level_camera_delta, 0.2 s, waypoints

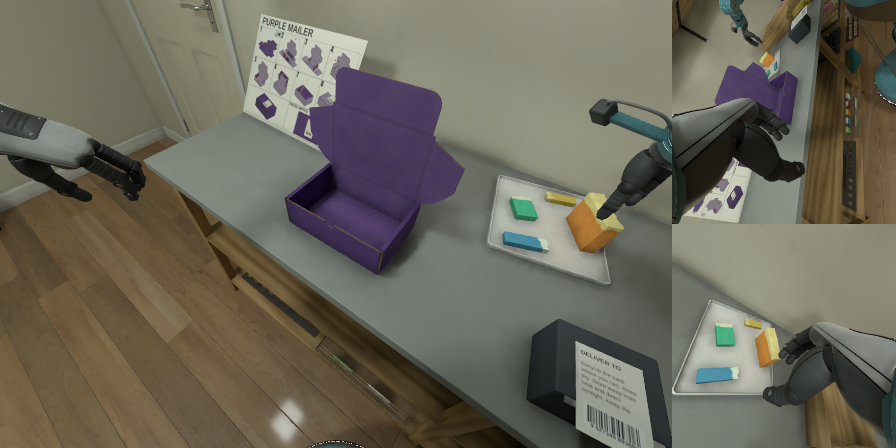R 435 295 304, 0 100 0, 84 0 54, 52, tips 15 13 124, 21 80 126, 4 80 126. L -330 264 293, -3 97 23, -99 0 -14, 50, tips 15 -15 124, 21 -79 126, 4 -80 125. Base. Head 0 49. Camera 1274, 0 75 66, 100 0 0

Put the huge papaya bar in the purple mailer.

R522510516500519500499t500501500m500500500 L500500500500500500499t500500500i500501500m500500500 B500500500
